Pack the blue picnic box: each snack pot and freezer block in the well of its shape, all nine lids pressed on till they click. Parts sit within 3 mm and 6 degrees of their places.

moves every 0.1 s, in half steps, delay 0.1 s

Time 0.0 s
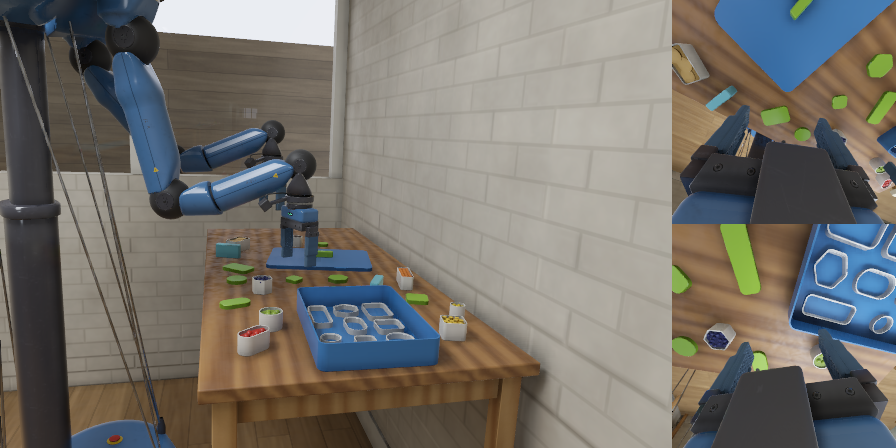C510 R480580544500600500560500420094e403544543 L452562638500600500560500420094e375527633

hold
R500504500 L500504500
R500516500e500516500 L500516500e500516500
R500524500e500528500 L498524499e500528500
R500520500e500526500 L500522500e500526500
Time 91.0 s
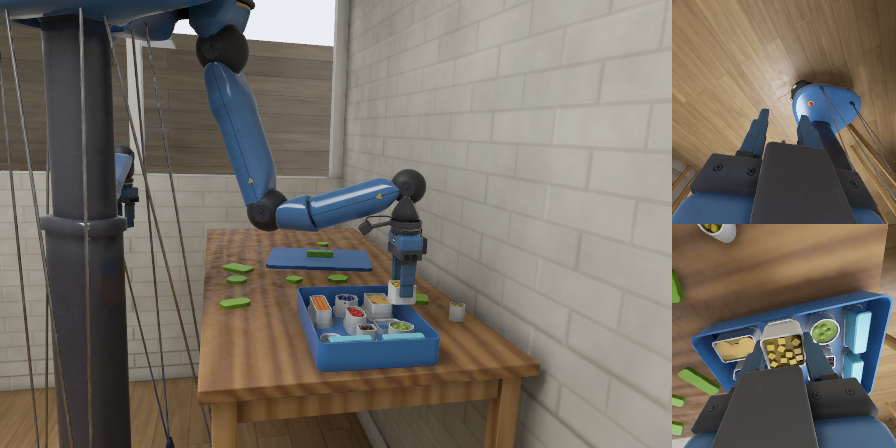C510 R536587512501600501518501402051e459548529 L326586658500600500589500455042e339551583

R486510502
R496508500
R500506500
hold
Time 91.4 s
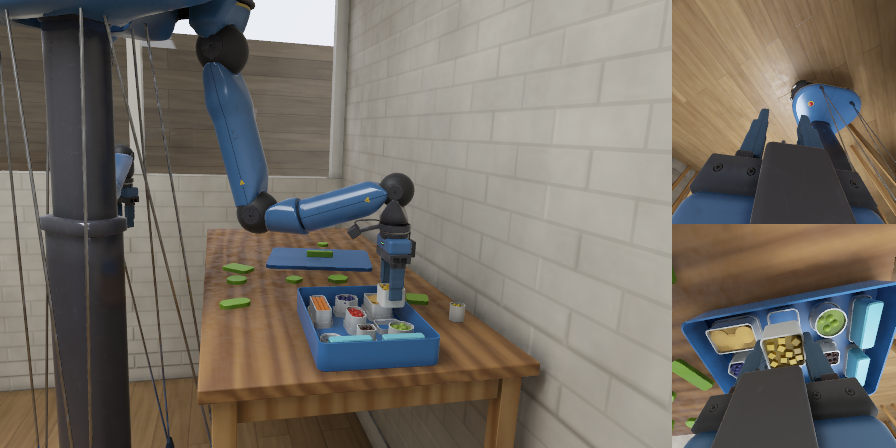C510 R534589512501600501520501402051e457548529 L326586658500600500589500455042e339551583

hold
hold
R498524499499500502500
R499550497
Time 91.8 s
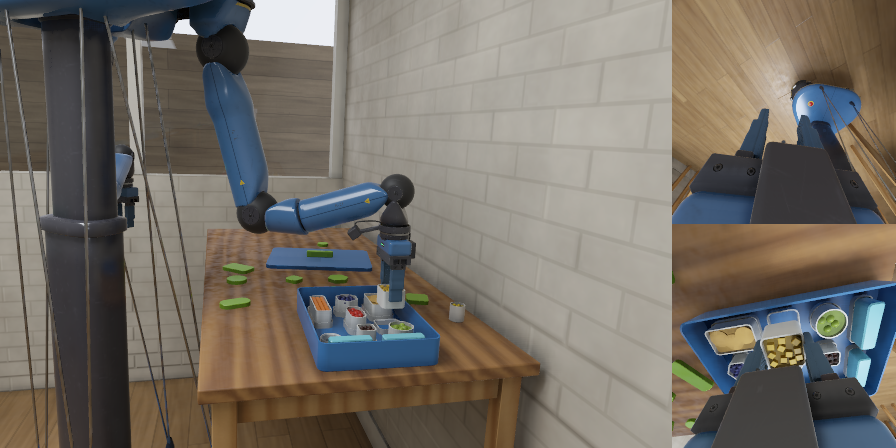C510 R534592512500600500520500402051e457548529 L326586658500600500589500455042e339551583

R500554500
R500546500
R500536500
R498526499
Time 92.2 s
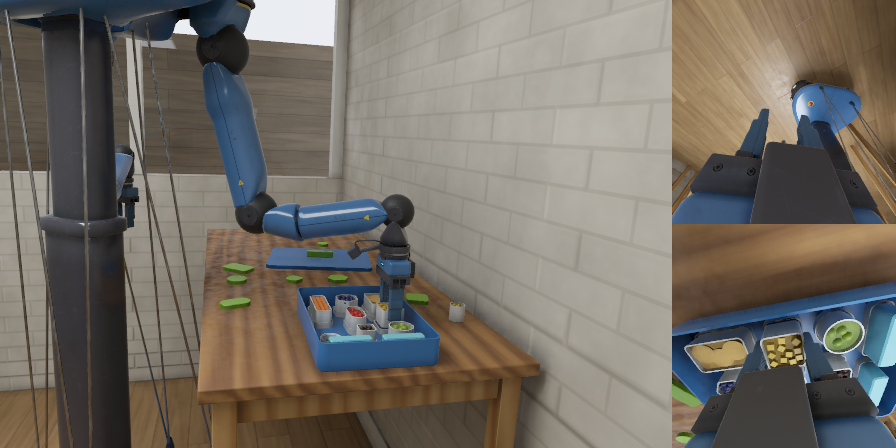C510 R534603512500600500520500402051e456548530 L326586658500600500589500455042e339551583

R498514499
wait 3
R500502500500500500510
R500502500500500500507
hold
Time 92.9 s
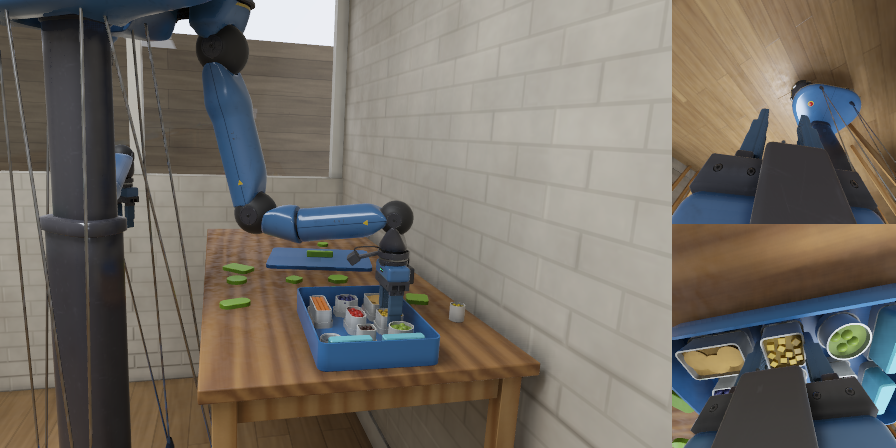C510 R534604512500600500520500402051e456548530 L326586658500600500589500455042e339551583

hold
R500502500
hold
R500486500
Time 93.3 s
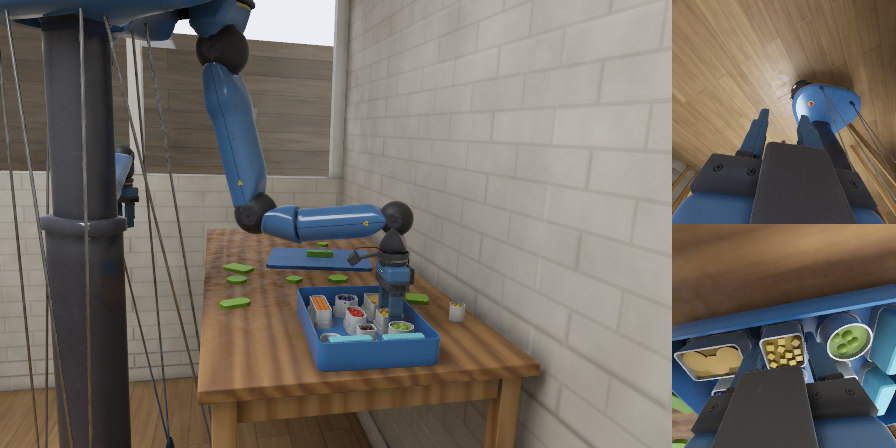C510 R534605512500600500520500402058e456548530 L326586658500600500589500455042e339551583

R500464500
R515450507500496500500
R538446519500488500500
R563458530500482500492
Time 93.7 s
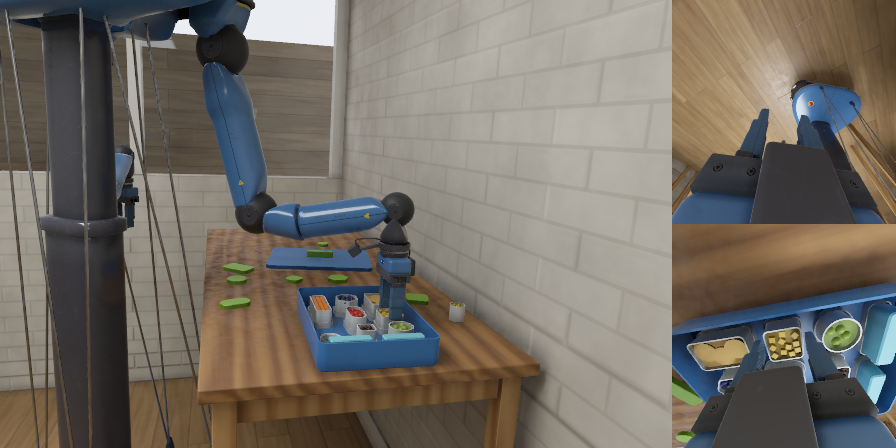C510 R536597513500600500522500403058e460547529 L326586658500600500589500455042e339551583

R580482536500478500500
R588496539500474500500
R589500542500474500500
R587500541500474500500
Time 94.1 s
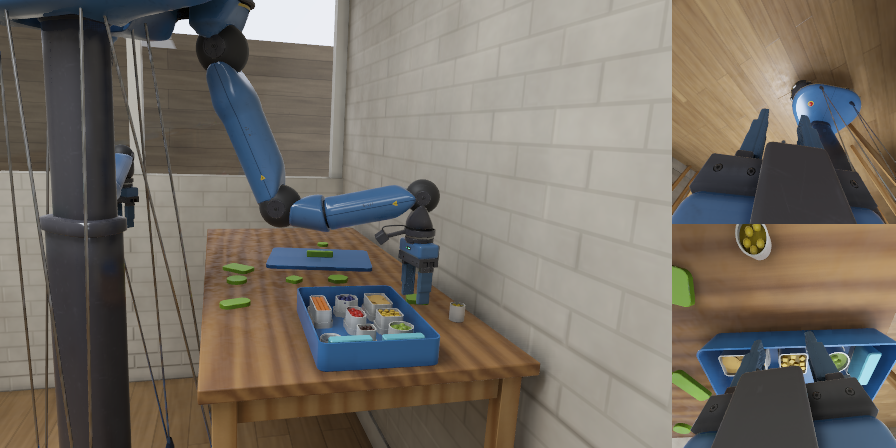C510 R553593521499600500539500408050e477541530 L326586658500600500589500455042e339551583

R585500540501476498500
R576502536501478498500
R566506529501480498500
R549510522501486498500
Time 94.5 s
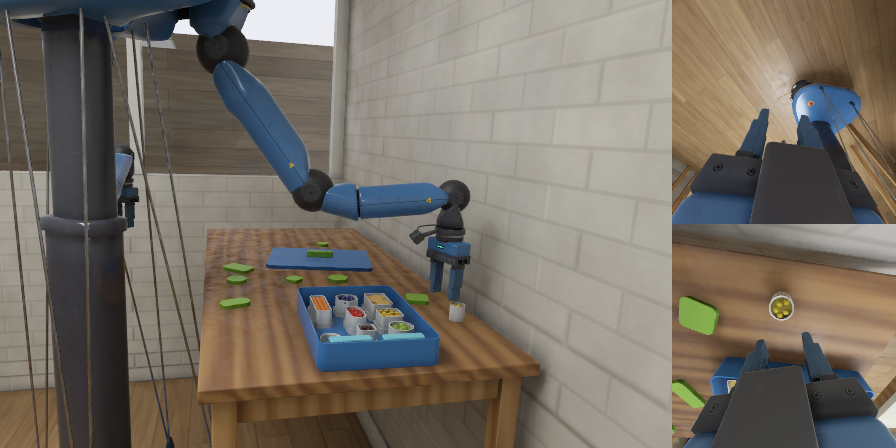C510 R571593530499600500555500417050e493531533 L326586658500600500589500455042e339551583

R533512515501492498500
R516512507500496500500
R505508502500498500500
hold
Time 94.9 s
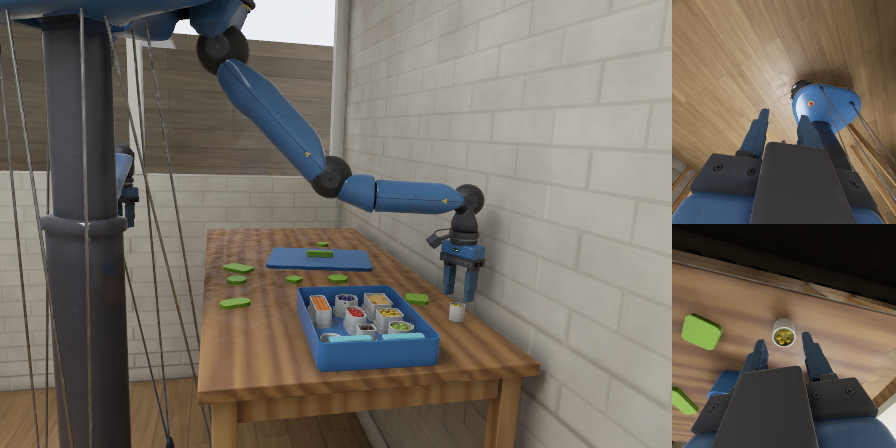C510 R577596533499600500560500420050e499526534 L326586658500600500589500455042e339551583

hold
hold
R498522499501500498500
R498542499
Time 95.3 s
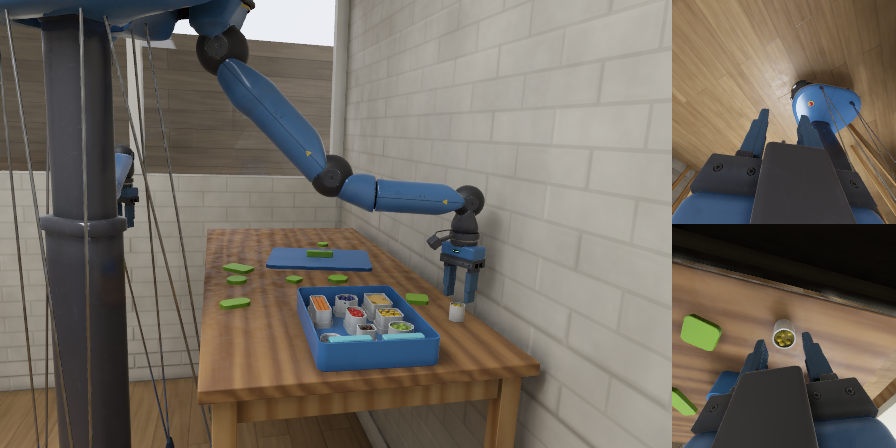C510 R577597533500600500560500420050e498526534 L326586658500600500589500455042e339551583

R500542500
R503528499
R500514500
R500504500
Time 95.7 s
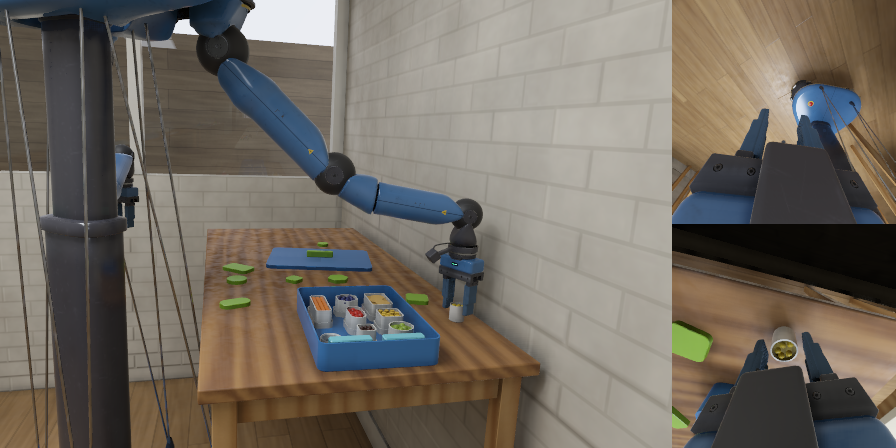C510 R577605533500600500560500420050e500524533 L326586658500600500589500455042e339551583

hold
R500498500498500499460
R500498500500500500460
R498500499500500500460
